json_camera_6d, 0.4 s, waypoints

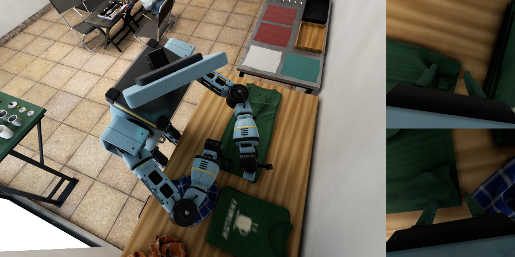R 128 181 1071, 18 46 87, -37 85 -38, 66. L 316 246 1015, 36 51 78, -37 85 -38, 66. Base. Camera 1852, -5 -51 -86
{"right": {"position": [0.128, 0.181, 1.071], "rotation": [0.913, 0.249, -0.323, -0.366, 0.851, -0.377], "gripper": 0.066}, "left": {"position": [0.316, 0.246, 1.015], "rotation": [0.855, 0.151, -0.496, -0.372, 0.845, -0.384], "gripper": 0.066}, "base": [0.000, 0.000, 0.000]}

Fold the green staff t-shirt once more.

{"right": {"position": [0.131, 0.191, 1.086], "rotation": [0.913, 0.249, -0.323, -0.366, 0.851, -0.377], "gripper": 0.066}, "left": {"position": [0.321, 0.255, 1.031], "rotation": [0.855, 0.152, -0.497, -0.373, 0.845, -0.383], "gripper": 0.066}, "base": [0.000, 0.000, 0.000]}
